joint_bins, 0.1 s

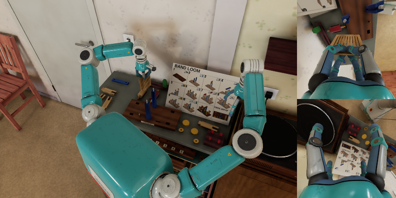R joints 118 53 -73 61 109 -115 -51, 524 -248 359, 0 0 -100, 1 100 0, 126, tips 0 -73 123, 72 0 123, 0 72 123, -72 0 123. L joints 120 79 -87 104 -65 97 -80, 435 302 279, 8 5 -100, -64 -77 -9, 5, tips 0 9 121, 9 0 122, 0 -9 121, -9 0 122. Torso joints 324. Base. Camera -191 -486 1125, 44 54 -72, 72 -69 -8

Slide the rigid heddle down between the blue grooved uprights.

128 128 128 128 128 128 128 255 128 128 128 128 128 128 128 128 128 128 128 128 132 126 129 131 137 129 152 0 128 128 128 128 128 128 128 128 128 128 128 128 128 128 128 128
